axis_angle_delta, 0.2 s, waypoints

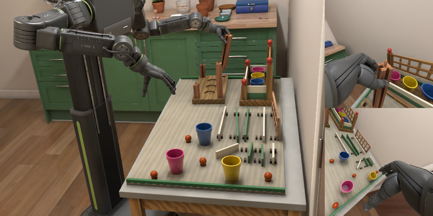R 481 -279 373, 0 0 -100, 77 64 0, 81, tips 13 -10 103, 18 89 104, 3 90 105, -11 90 102, -24 88 86. L 365 600 290, 59 -7 -81, -32 -94 -14, 20, tips 15 -20 106, 17 -53 106, 3 -52 106, -8 -34 55, -18 -33 50. Base. Camera 1195 -1332 910, -50 75 -43, 85 51 -10

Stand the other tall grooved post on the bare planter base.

right position: 0.0 0.0 0.0
left position: -2.0 2.9 -0.7; rotation: -0.18 -0.40 0.90 11.7; gripper: 0.6; thumb: 0.0 -2.3 -0.6; index: 0.0 1.3 -0.5; middle: 0.1 1.1 -0.5; ring: 0.0 0.0 0.0; little: 0.0 0.0 0.0
base: 0.0 0.0 0.0
